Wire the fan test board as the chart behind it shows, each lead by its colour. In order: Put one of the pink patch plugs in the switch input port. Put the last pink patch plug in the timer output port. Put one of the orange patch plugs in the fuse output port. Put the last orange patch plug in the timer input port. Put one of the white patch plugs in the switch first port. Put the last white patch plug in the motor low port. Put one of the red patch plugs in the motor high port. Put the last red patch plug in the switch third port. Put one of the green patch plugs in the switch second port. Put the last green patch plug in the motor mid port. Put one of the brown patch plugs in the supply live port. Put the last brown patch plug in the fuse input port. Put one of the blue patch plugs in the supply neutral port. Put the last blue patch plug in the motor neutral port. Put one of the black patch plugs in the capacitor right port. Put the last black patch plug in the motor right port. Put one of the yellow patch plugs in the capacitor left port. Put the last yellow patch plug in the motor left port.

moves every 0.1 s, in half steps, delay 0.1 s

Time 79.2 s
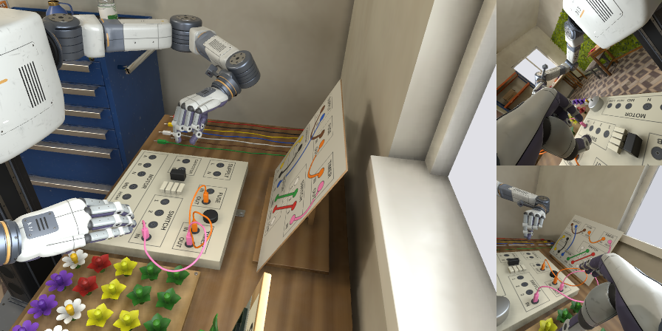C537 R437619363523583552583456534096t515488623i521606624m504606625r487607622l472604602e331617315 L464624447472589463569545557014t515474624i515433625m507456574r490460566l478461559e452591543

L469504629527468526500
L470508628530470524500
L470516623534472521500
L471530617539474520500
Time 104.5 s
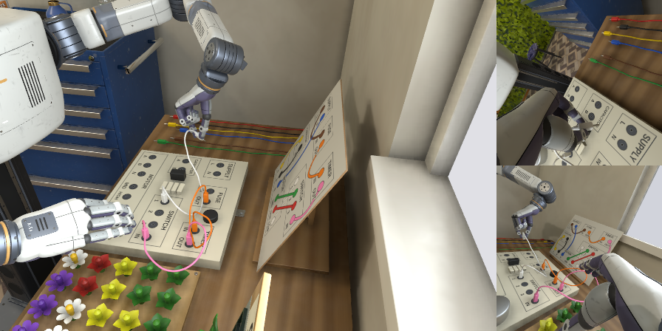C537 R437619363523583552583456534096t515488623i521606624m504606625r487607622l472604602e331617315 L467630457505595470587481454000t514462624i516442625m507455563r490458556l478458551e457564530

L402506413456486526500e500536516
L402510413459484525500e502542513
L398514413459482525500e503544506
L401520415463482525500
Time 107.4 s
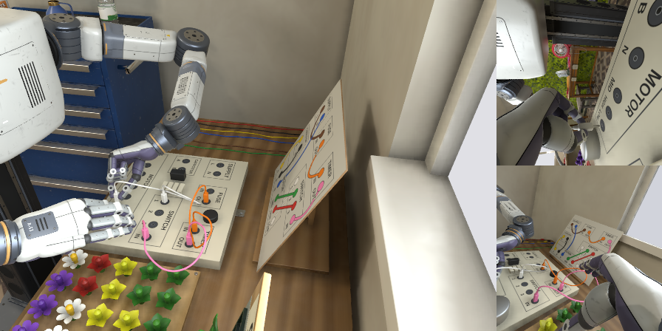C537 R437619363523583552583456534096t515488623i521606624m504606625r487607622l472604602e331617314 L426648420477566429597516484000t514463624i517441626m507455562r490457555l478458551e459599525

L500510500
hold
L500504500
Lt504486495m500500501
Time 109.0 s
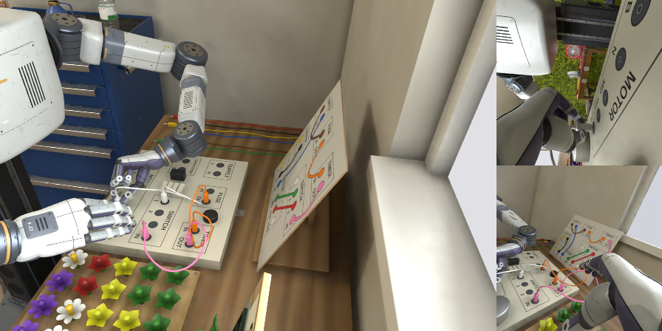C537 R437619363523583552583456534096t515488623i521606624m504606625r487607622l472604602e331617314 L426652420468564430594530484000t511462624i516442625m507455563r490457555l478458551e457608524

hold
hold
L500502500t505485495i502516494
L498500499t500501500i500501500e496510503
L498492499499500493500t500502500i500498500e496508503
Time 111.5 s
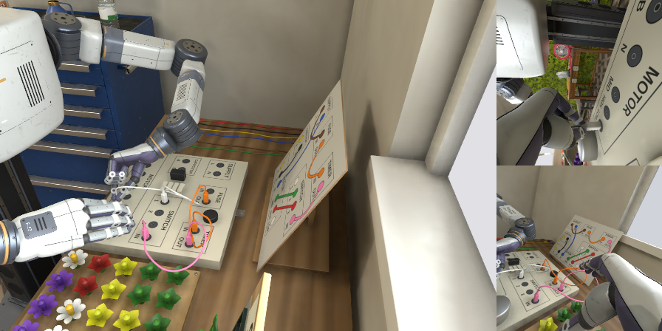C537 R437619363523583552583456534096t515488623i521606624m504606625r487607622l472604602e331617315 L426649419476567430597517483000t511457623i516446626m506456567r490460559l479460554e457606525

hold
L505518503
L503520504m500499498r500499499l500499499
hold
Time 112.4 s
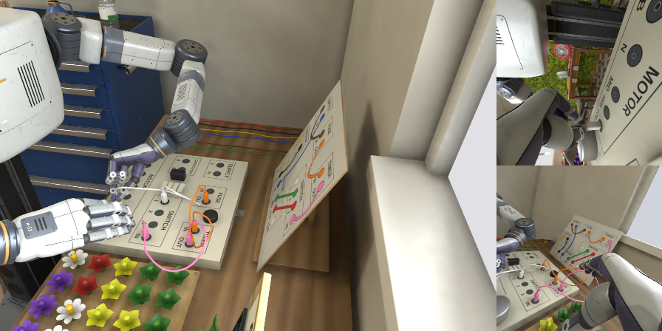C537 R437619363523583552583456534096t515488623i521606624m504606625r487607622l472604602e331617315 L426649419476568430597517483000t511458623i516445626m506455565r490459558l478459553e457607525

L502484505504500497500t504517501i499487499r500500503
L502464508509500496500t503515500i499488499m500500502r500500502l500500502e510466499
L503446511520500493500t501508500i499493500m500500502e518440492
L504436514531500490500t499501500m500500502r500500502e521426487
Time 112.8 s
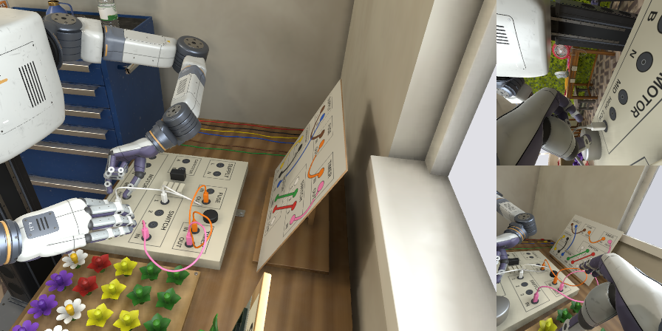C537 R437619363523583552583456534096t515488623i521606624m504606625r487607622l472604602e331617315 L426645420477571434597516484016t516475624i515432625m507456570r490460563l478461557e458604525

L506432522540496490500i500502501m500500502r500500502l501500502e519418483
L509438537547490494500t499498500m500500502r500500502e511422492
L513456562544482504500e495440529
L519470589534472512500m500500502l500500501e474462570
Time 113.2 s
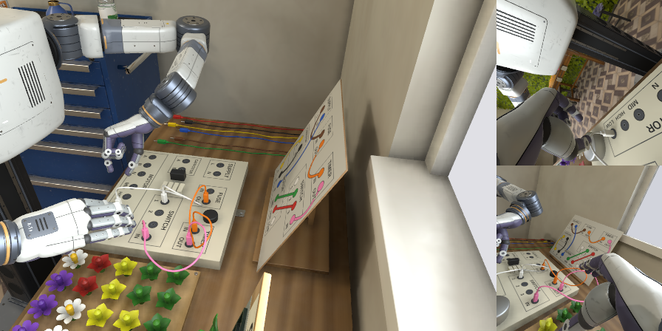C537 R437619363523583552583456534096t515488623i521606624m504606625r487607622l472604602e331617314 L428633427484588456599514493014t515474624i515433626m507456573r490460565l479461559e462588523

L526486613524462523500e448490613
L527496628517456528500e424504636
L529502636515452531500e404510639
L528504635517452530500e396504625
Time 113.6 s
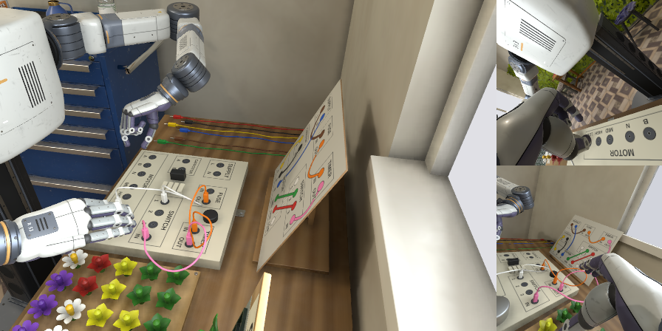C537 R437619363523583552583456534096t515488623i521606624m504606625r487607622l472604602e331617315 L433630451480592466593529523014t515473624i515433626m507456574r490460566l479461560e452584544

L529502633521454528500e392496607
L529502633524454527500
L530500631527456525500
L530504634530456524500
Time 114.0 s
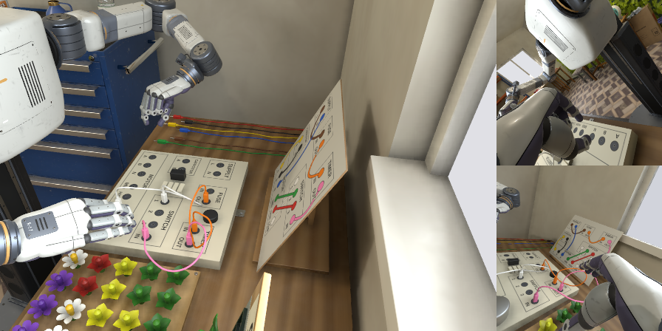C537 R437619363523583552583456534096t515488623i521606624m504606625r487607622l472604602e331617315 L439630478472592471573540556014t515473624i515433626m507456574r490460566l479461560e430584567

L530504631533458523500
L531508632536460522500
L532520628538464522500
L530532622540466518500
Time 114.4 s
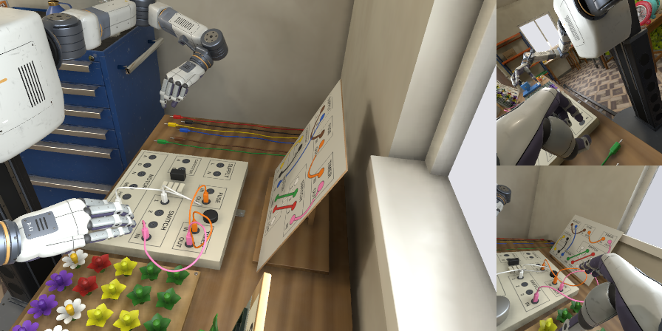C537 R437619363523583552583456534096t515488623i521606624m504606625r487607622l472604602e331617315 L444631506464592483546533582014t515473624i515433626m507456574r490460566l479461560e412583576

L529546620543470517500
L526558613543472517500
L521566597537478516500
L513568576532484513500
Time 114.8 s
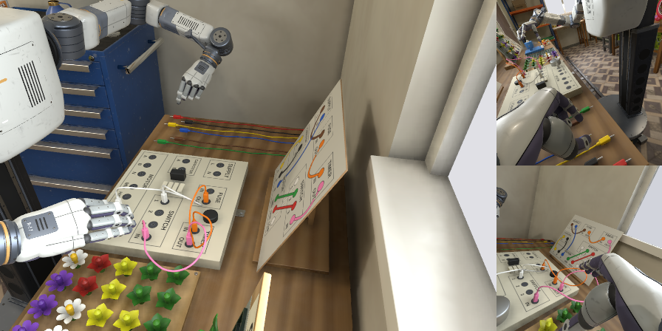C537 R437619363523583552583456534096t515488623i521606624m504606625r487607622l472604602e331617315 L449641530454589499523513597014t515473624i515433626m507456574r490460566l479461560e407582578

L503566552524492511500
L495558529514496508500
L493542512506500506500
L494526503503500504500
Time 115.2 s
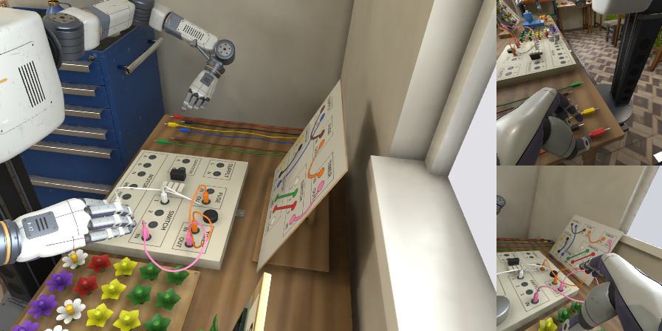C537 R437619363523583552583456534096t515488623i521606624m504606625r487607622l472604602e331617315 L449653540447585508516501599014t515473624i515433626m507456574r490460566l479461560e410583577

L498512499
hold
hold
hold
L496504500500500504500
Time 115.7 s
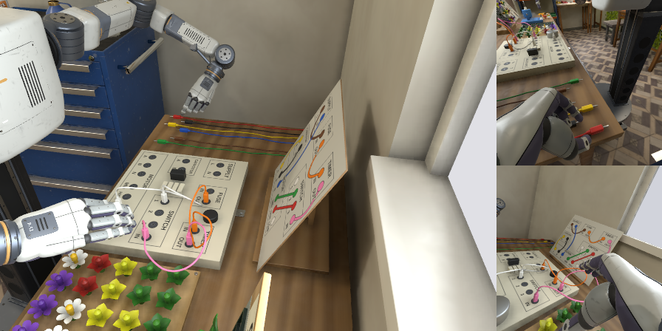C537 R437619363523583552583456534096t515488623i521606624m504606625r487607622l472604602e331617315 L449656540446584509516500599014t515473624i515433626m507456574r490460566l479461560e411583577

L487510502501500510500
L480518503502498517500
L477524503504498521500
L482526504505498516500
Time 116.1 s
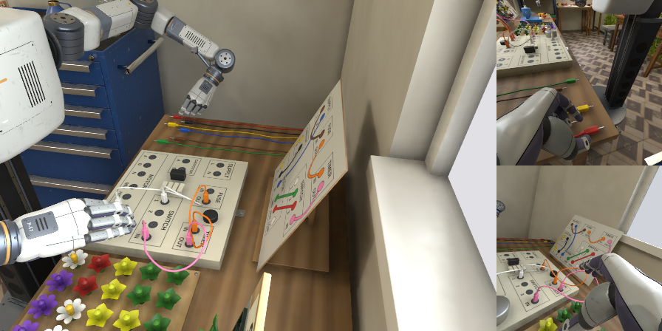C537 R437619363523583552583456534096t515488623i521606624m504606625r487607622l472604602e331617315 L445658541439579509516501599014t515473624i515433626m507456574r490460566l479461560e412584576

L487524502501500510500
L492516502
L497510501t500496500i500506500
L500506500
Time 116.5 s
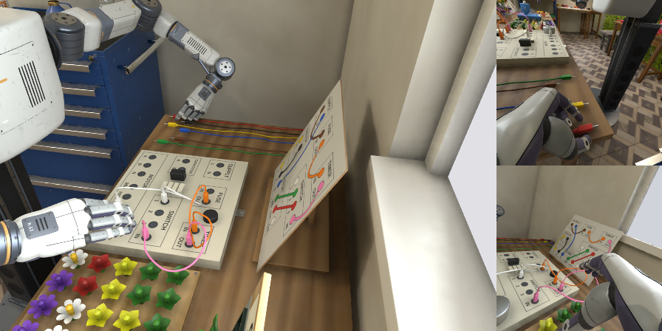C537 R437619363523583552583456534096t515488623i521606624m504606625r487607622l472604602e331617315 L443662541434575510515501599014t515473624i515433626m507456574r490460566l479461560e415585575

L500506500t500496500i500506500
L500506500t500496500i501506500
L500506500i501506500
Lt500496500i501507500
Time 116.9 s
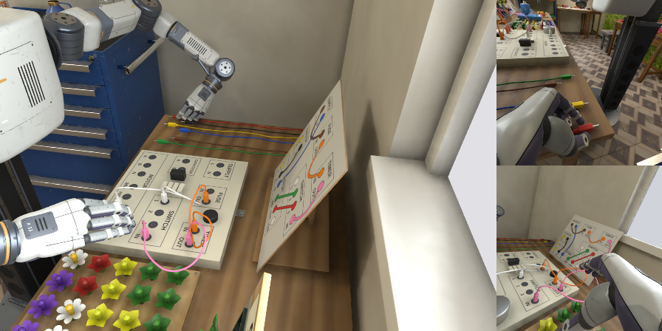C537 R437619363523583552583456534096t515488623i521606624m504606625r487607622l472604602e331617315 L443662541435575509515501599004t515468624i516442626m507456574r490460565l479461560e415585575

Lt499500500i500503499
Lt500493498i501509497m500501499r500499500l500500499
Lt501485495i503515493m500500497r500499498l500500497
Lt502479492i504519491r500500497l501500497
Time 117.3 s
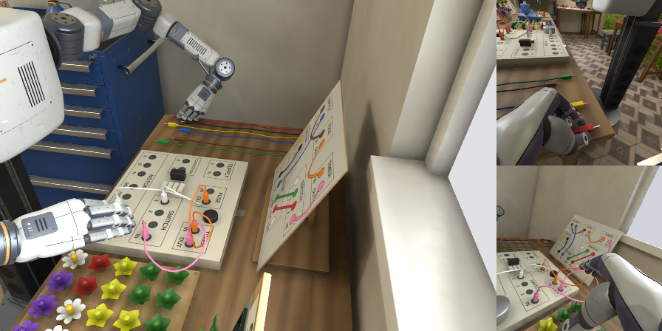C537 R437619363523583552583456534096t515488623i521606624m504606625r487607622l472604602e331617315 L443662541435575509515501599002t515467624i516445626m507456574r490460565l478461559e415585575

L499502502502500501500t503472488i505526486m500500497r500500497
L499496502503500499500t503471487i505528485m500500497r500500497l501499498
L504480500499500493500i506528485m500500497r500500497l501499498
L509458496496500486500t503475489i505526487m500500497r500500497l500500498
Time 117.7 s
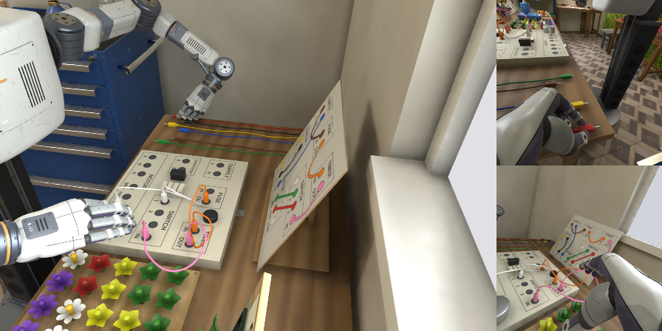C537 R437619363523583552583456534096t515488623i521606624m504606625r487607622l472604602e331617315 L443662541436576510515500599000t515465624i517445625m507456570r490460561l479460556e415585575

L512436484490504476500t503483494i503518492m500500497r500500497l500500498
L511420467486512467500t502488496i502513495m500500497l500500498
L504412445478522462500m500500497r500499498l500499498
L493414423471532461500m500500497r500499498l500499498
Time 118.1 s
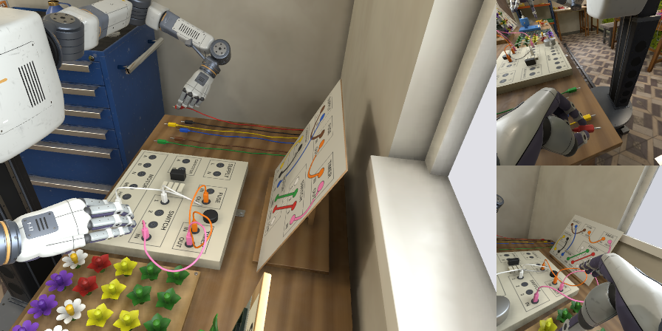C537 R437619363523583552583456534096t515488623i521606624m504606625r487607622l472604602e331617315 L446649536452587507521504598001t514466624i517445625m507456566r490460558l479460553e407582578

L483420403466540463500t503484495i503516494m500499498
L477432391463544463500t504481493i504519492m500499498r500499499l500499499
L472442381461546467500t504478492i504522490
L472456379460546469500t504475490i505525488r499498499
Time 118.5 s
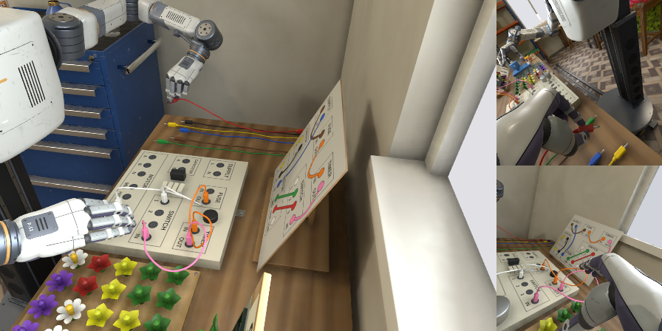C537 R437619363523583552583456534096t515488623i521606624m504606625r487607622l472604602e331617315 L443633516477597494551517584001t515466624i516445625m507455563r490459557l478459551e402580580

L471470376459546470500t504473488i506527486
L473480372459546470500t504471487i506528485
L473486368459546470500
L473488368458546472500
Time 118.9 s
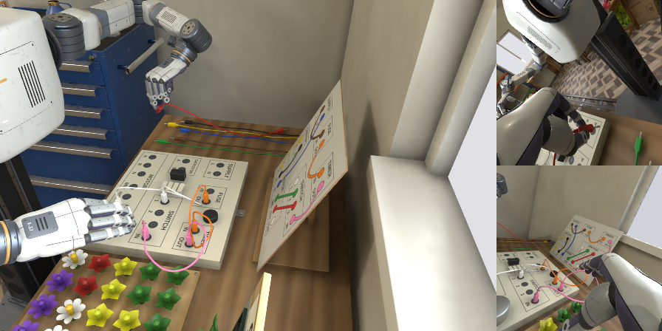C537 R437619363523583552583456534096t515488623i521606624m504606625r487607622l472604602e331617315 L438627490493596473579522557001t515465624i516445625m507455563r490457556l478458551e411582577

L473488368458546472500e594508452
L475486369459544475500e600504439
L477480370459544475500
L477478373458544477500
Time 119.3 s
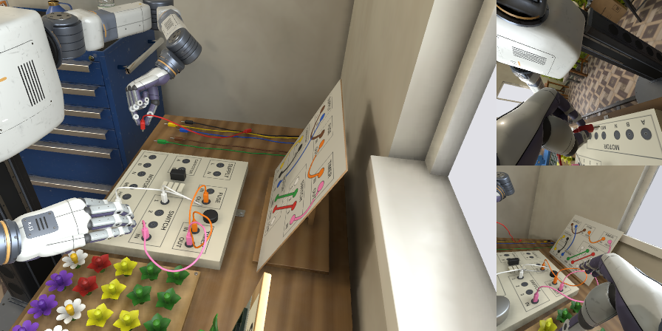C537 R437619363523583552583456534096t515488623i521606624m504606625r487607622l472604602e331616315 L432624462498585448596516523000t515465624i516445625m507455563r490457556l478458551e429583567

L478480375459544479500
L480490388464538482500e582516404
L485510409471530486500e561520420
L491538438480520491500e537528443
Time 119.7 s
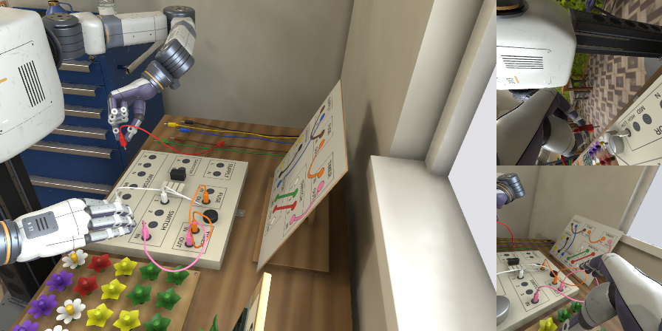C537 R437619363522583552583456534096t515488623i521606624m504606625r487607622l472604602e331616315 L427620437491570429600504491000t515465624i516445625m507455563r490457556l478458551e448587549

L494568465489512496500e518540469
L499590486495506497500t503479492i504522490e504542484
L499596497t503482494i503519492e497540496
L501582503t503486495i503514494
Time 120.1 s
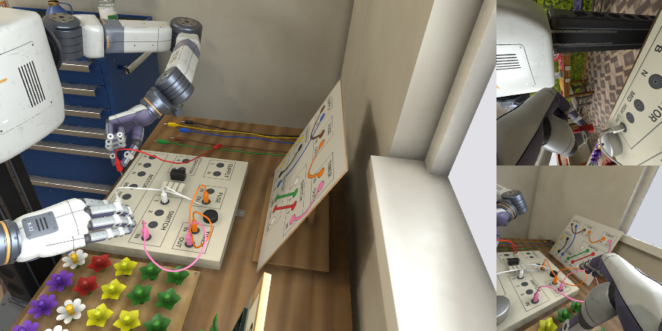C537 R437619363523583552583456534096t515488623i521606624m504606625r487607622l472604602e331617315 L426634430487565425599500483001t515466624i517445626m507455563r490457556l478458551e453594540

L499562502t503483494i499518492
L500540500t505487496i494515493
L500520500t506489497i498514494
hold
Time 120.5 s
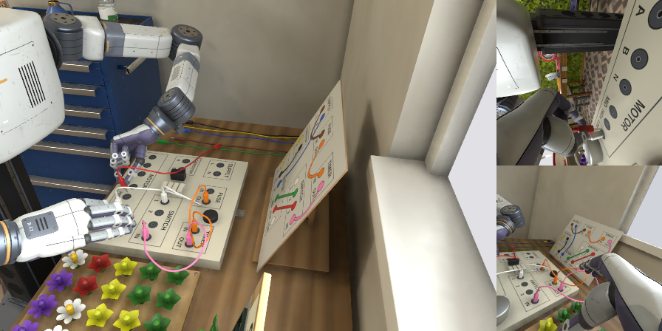C537 R437619363523583552583456534096t515488623i521606624m504606625r487607622l472604602e331617314 L426646431487565425599500483001t515466624i516445625m507455562r490457556l478458551e453600540

Li502512495
Lt501486495
hold
hold
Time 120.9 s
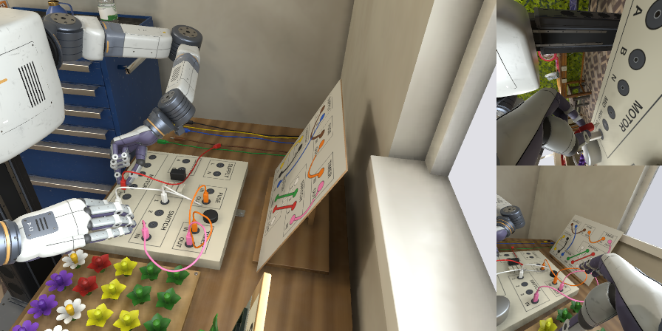C537 R437619363523583552583456534096t515488623i521606624m504606625r487607622l472604602e331617314 L426646431487565425599500483002t518466624i516445625m507455562r490457556l478458551e452600539

L500502500497500494500
L500504500495500488500
L500504500494498485500
L500504500496498486500t500488496i502513495
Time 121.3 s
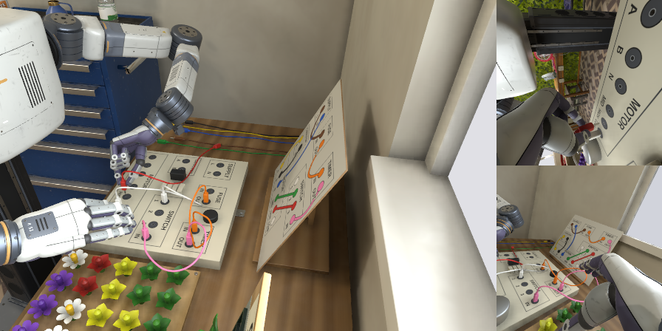C537 R437619363523583552583456534096t515488623i521606624m504606625r487607622l472604602e331617314 L426647431491564423598494483002t518466624i516444625m507455562r490457556l478458551e452600540

L499502497496500491500
hold
L500500500
hold
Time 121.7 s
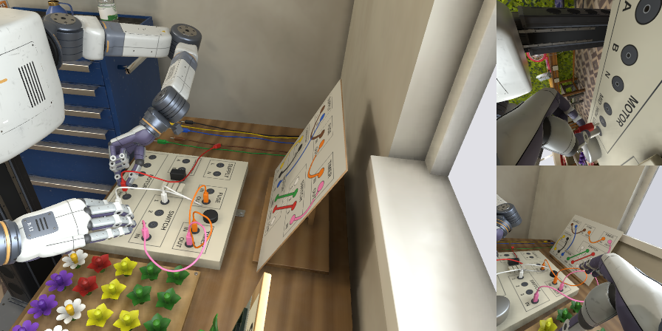C537 R437619363523583552583456534096t515488623i521606624m504606625r487607622l472604602e331617315 L426647430494562422598489484002t517466624i516444625m507455562r490457556l478458551e452600541

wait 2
L500504500503500504500
L502506501502500508500t499487496i502514495
L502510501
L500510500e502498497
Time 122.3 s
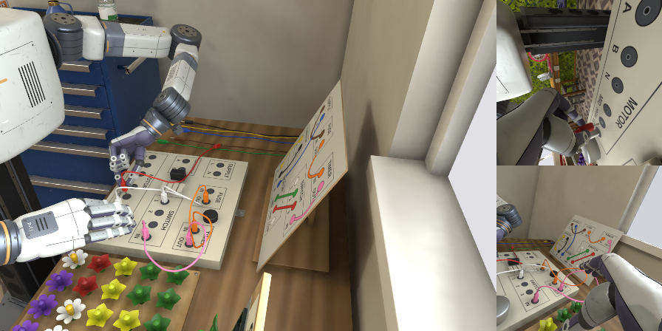C537 R437619363523583552583456534096t515488623i521606624m504606625r487607622l472604602e331617315 L426648430493563423598491484002t517466624i516444625m507455562r490457556l478458551e452600541

L498510499
L501510498
hold
Lt503486495i503515494
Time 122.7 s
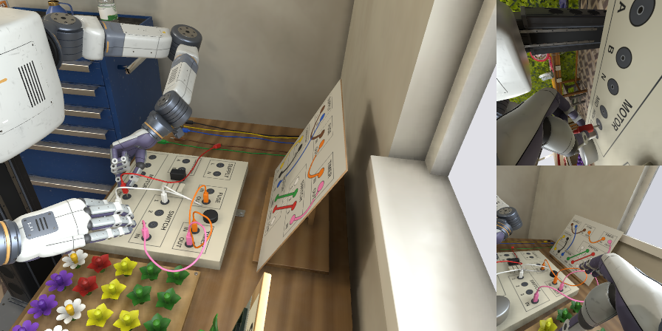C537 R437619363523583552583456534096t515488623i521606624m504606625r487607622l472604602e331617315 L426649430492563423598492484001t514466624i516444626m507455562r490457556l478458551e452600540

Lt503483494i503518492
Lt504480493i504521491
Lt504478491i505524489
L500502500502500501500t505473489i506528486
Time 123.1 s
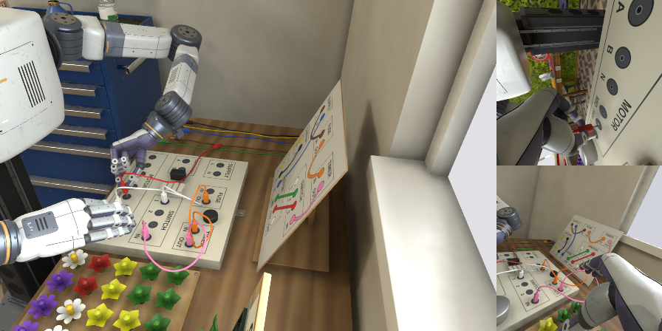C537 R437619363523583552583456534096t515488623i521606624m504606625r487607622l472604602e331617315 L426649430492563423598492484001t514465624i516444625m507455562r490457556l478458551e452600540

L502498501t505472488i506529485
L503492499503500506500
L503488499507500513500
L503490499507500513500t503479492i504522490
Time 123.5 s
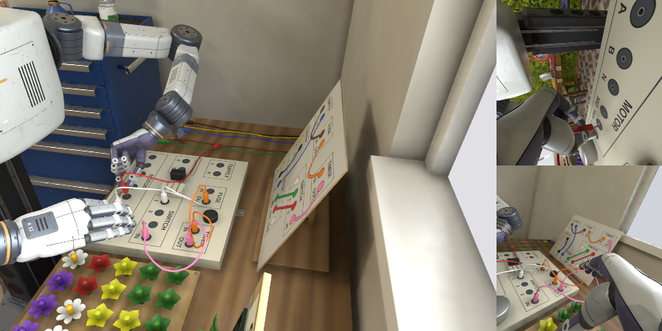C537 R437619363523583552583456534096t515488623i521606624m504606625r487607622l472604602e331617315 L427649430491564423598494484000t515465624i516445625m507455562r490457556l478458551e452600540

L502494501t502487496i502514495r500499499
Lt502488496i502513495
hold
hold
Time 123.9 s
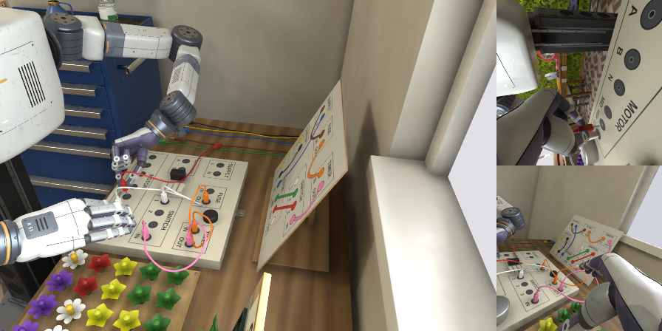C537 R437619363523583552583456534096t515488623i521606624m504606625r487607622l472604602e331617315 L427647431487565425599500483001t515466624i516444626m507455562r490457555l478458551e453600539

L500504500498500503500
L500506500497500505500
L500508500497500505500
L500510500
